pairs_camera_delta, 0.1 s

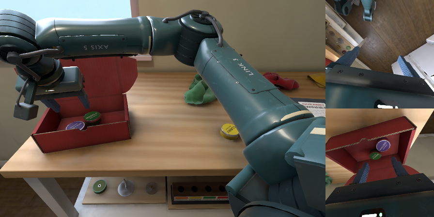R -241 -8 425, -11 46 88, -97 13 -19, 64. L -397 170 32, 0 81 58, -80 35 -49, 110. Base. Head -37 36. Camera 349, 0 -81 -58

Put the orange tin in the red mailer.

R: position x=+47 y=-13 z=+7 rotation rx=-1.0 ry=+0.3 rz=-0.4 grip=+11 | L: position x=+0 y=+0 z=+0
